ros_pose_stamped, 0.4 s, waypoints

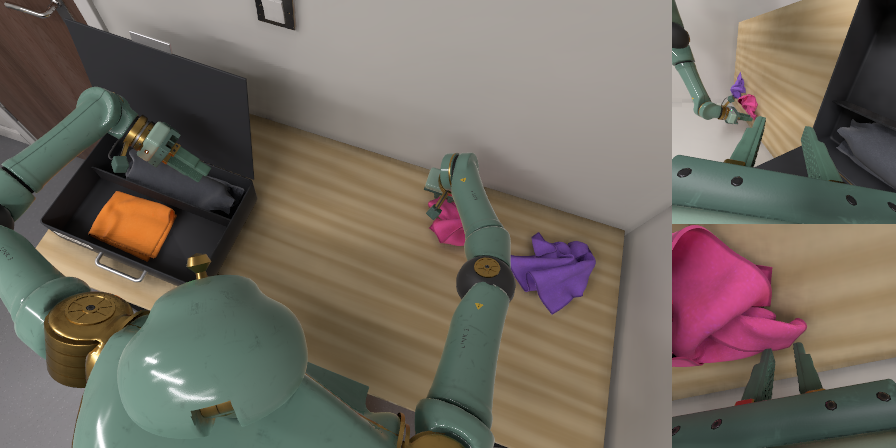R 683 -182 836, 26 0 -97, 0 100 -1, 24. L 437 328 1021, -1 -82 -57, 0 57 -82, 44. Base. Camera 76 -100 1838, 39 13 -91, 36 -93 2
right_pose: {position: {x: 0.6830, y: -0.1816, z: 0.8362}, orientation: {x: -0.002, y: 0.991, z: -0.002, w: 0.131}}
right_gripper: {position: 0.0239}
left_pose: {position: {x: 0.4365, y: 0.3281, z: 1.0206}, orientation: {x: -0.004, y: -0.885, z: 0.465, w: 0.005}}
left_gripper: {position: 0.0442}
base: {forward: 0.0000, left: 0.0000, turn_left: 0.000}

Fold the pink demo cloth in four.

right_pose: {position: {x: 0.6834, y: -0.1809, z: 0.8210}, orientation: {x: -0.003, y: 0.991, z: -0.005, w: 0.133}}
left_pose: {position: {x: 0.4365, y: 0.3280, z: 1.0207}, orientation: {x: -0.004, y: -0.885, z: 0.465, w: 0.005}}
base: {forward: 0.0000, left: 0.0001, turn_left: 0.001}
